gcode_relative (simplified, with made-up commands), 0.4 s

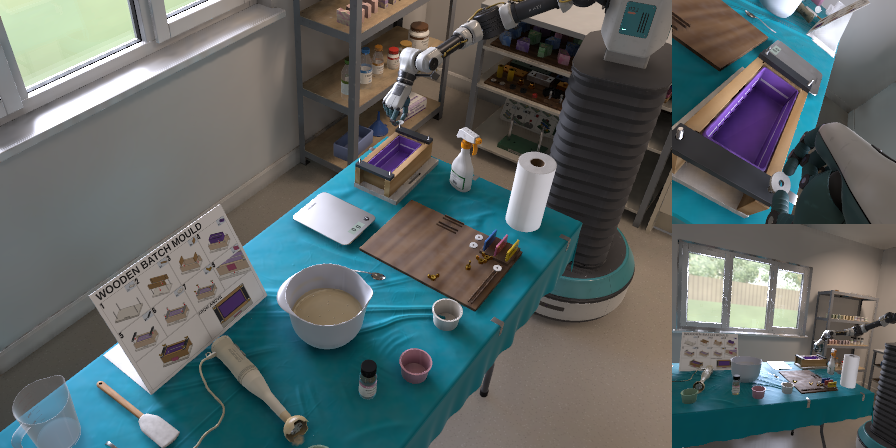R 414 -644 117, 1 6 -100, 99 -16 0, 8, tips 18 30 107, 18 63 108, 6 44 65, -10 43 57, -22 41 52. Base. Camera 2282 59 1434, -66 -34 -67, -45 89 0

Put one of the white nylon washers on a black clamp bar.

G91 G1 X-0.6 Y-0.8 Z-5.0 A-1.9 B1.0 C0.0 S0.0
